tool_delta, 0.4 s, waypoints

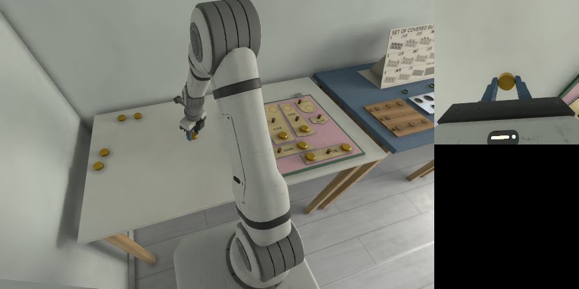R -105 646 568, -12 99 7, 58 1 82, 37. Base. Camera 718, 0 78 62, 100 0 0

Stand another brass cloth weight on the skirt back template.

R436640490495500534496 B500500500
